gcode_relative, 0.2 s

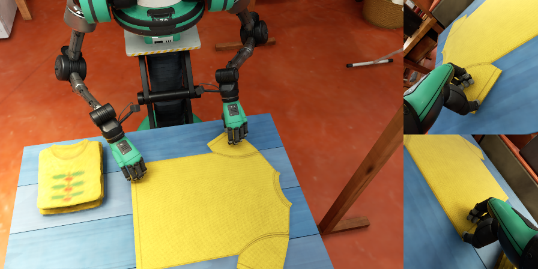R 477 -151 16, 3 3 -100, 87 50 4, 28, tips 15 25 124, 21 68 125, 4 69 126, -12 67 122, -28 69 109. L 394 186 16, 2 0 -100, -100 -9 -2, 38, tips 14 -20 124, 21 -73 125, 4 -73 125, -12 -71 122, -28 -73 109. Base. Camera 1113 -51 988, -60 11 -79, 18 98 1

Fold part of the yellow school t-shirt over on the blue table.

T1 G91 G1 X1.3 Y1.1 Z-0.1 A0.0 B0.0 C0.0 S3.5
T1 M100 (thumb) 1.3 15.9 -4.6
T1 M100 (index) 0.0 -8.3 -1.9
T1 M100 (middle) 0.0 -5.5 -2.1
T1 M100 (ring) 0.0 -1.5 0.0
T2 G91 G1 X1.9 Y0.0 Z1.1 A0.0 B0.0 C0.0 S2.8
T2 M100 (thumb) 2.2 -21.6 -8.0
T2 M100 (index) 0.0 12.2 -3.0
T2 M100 (middle) 0.0 6.7 -1.5
T2 M100 (ring) 0.0 1.3 0.0
